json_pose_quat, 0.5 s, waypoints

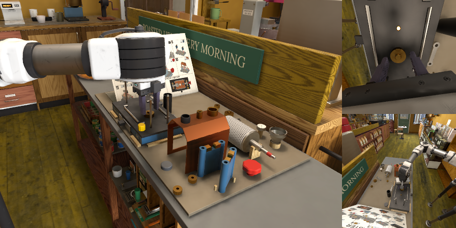R 655 243 84, 0 1 -100, 86 51 1, 50. Base. Camera 523 -588 494, 22 86 -46, 97 -24 2
{"arm": {"position": [0.655, 0.243, 0.084], "rotation": [0.000, -0.496, -0.868, -0.004], "gripper": 0.050}, "base": [0.000, 0.000, 0.000]}

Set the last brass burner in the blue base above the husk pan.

{"arm": {"position": [0.756, 0.247, 0.114], "rotation": [-0.054, -0.308, -0.949, -0.031]}}
